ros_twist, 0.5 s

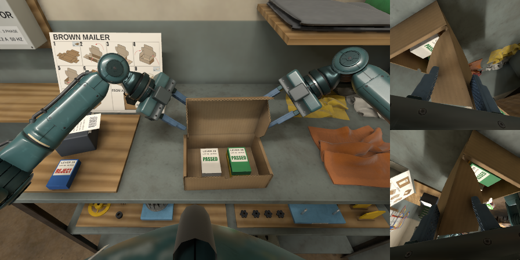R 502 -192 172, -3 74 -67, -75 -46 -47, 56. L 496 25 171, 2 -74 -67, 78 -40 47, 55. Base. Head 0 46. Camera 110 0 512, 70 0 -72, 0 -100 0

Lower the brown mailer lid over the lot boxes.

right_twist: {linear: {x: -0.098, y: 0.001, z: -0.059}, angular: {x: 0.00, y: 0.00, z: 0.00}}
right_gripper: {position: 0.056}
left_twist: {linear: {x: -0.098, y: -0.009, z: -0.060}, angular: {x: 0.00, y: 0.00, z: 0.00}}
left_gripper: {position: 0.055}
cmd_vel: {linear: {x: 0.000, y: 0.000}, angular: {z: 0.000}}
head: {pan: 0.00, tilt: 0.00}
